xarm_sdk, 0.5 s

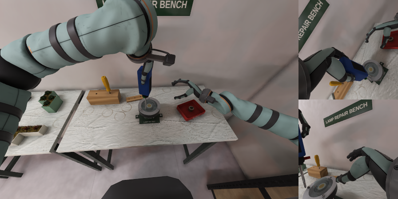R 502 -164 199, 17 88 -44, 93 0 36, 63, tips 13 2 105, 18 77 105, 3 77 105. L 455 -27 313, 1 3 -100, -96 28 0, 35, tips 4 -13 104, 16 -60 105, 4 -61 106. Base. Head -4 40. Camera 149 -8 536, 67 -6 -74, -8 -100 1
right.set_servo_cartesian([502.1, -164.3, 198.8, 140.9, -55.5, 123.7])
right.set_gripper_position(663)
right.move_thumb(13.2, 1.5, 104.8)
right.move_index(18.0, 77.0, 105.2)
right.move_middle(3.4, 77.0, 105.2)
left.set_servo_cartesian([455.3, -26.8, 313.2, -179.9, 1.9, -106.1])
left.set_gripper_position(372)
left.move_thumb(3.5, -12.7, 103.7)
left.move_index(15.6, -59.7, 105.5)
left.move_middle(3.8, -61.5, 105.5)
base.move(0.0, 0.0, 0.0)
head.move(-4.4, 40.1)

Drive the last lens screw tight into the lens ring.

right.set_servo_cartesian([502.1, -164.5, 198.8, 140.9, -55.5, 123.7])
right.set_gripper_position(665)
right.move_thumb(13.4, 1.3, 104.9)
right.move_index(18.0, 77.7, 105.3)
right.move_middle(3.2, 77.5, 105.0)
left.set_servo_cartesian([469.6, -1.5, 302.7, -180.0, 2.3, -113.7])
left.set_gripper_position(219)
left.move_thumb(11.1, -48.4, 92.2)
left.move_index(16.4, -36.2, 97.0)
left.move_middle(4.0, -49.0, 101.3)
base.move(0.0, 0.1, 0.0)
head.move(-4.3, 40.1)
